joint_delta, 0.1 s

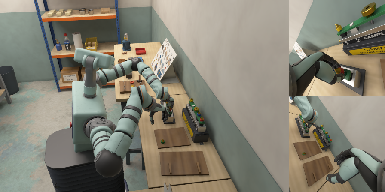R joints 95 114 -38 136 141 -96 74, 348 -273 335, 0 0 -100, 98 17 0, 42, tips 13 12 105, 18 66 105, 3 67 105. L joints 108 39 -93 96 105 -112 159, 555 79 105, 0 0 -100, -76 -65 0, 16, tips 13 -25 104, 17 -55 105, 3 -54 104. Torso joints 195. Base. Camera 76 -1029 1002, 22 80 -55, 96 -27 -1

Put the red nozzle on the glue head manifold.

R500498500499500499501501t500499500i500500500m500500500 L497499500497497502498485t501494498i500507498m500501499 B500500500
